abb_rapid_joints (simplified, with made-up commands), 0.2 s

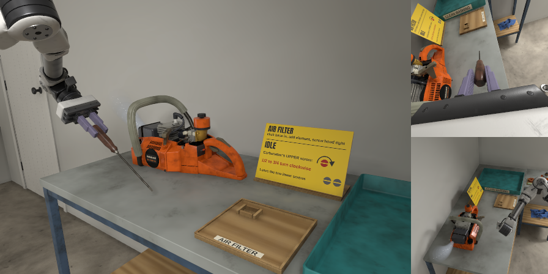R joints 28 111 -106 123 75 -110 -22, 679 55 190, 40 -66 -64, -89 -44 -11, 25. Torso joints 676. Base. Camera 554 -807 364, 47 85 -24, 87 -49 -4
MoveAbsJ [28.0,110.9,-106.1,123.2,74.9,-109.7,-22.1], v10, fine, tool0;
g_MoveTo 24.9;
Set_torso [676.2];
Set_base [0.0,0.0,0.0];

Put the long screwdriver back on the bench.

MoveAbsJ [23.8,111.0,-109.6,119.9,81.4,-108.3,-21.9], v150, fine, tool0;
g_MoveTo 20.5;
Set_torso [675.1];
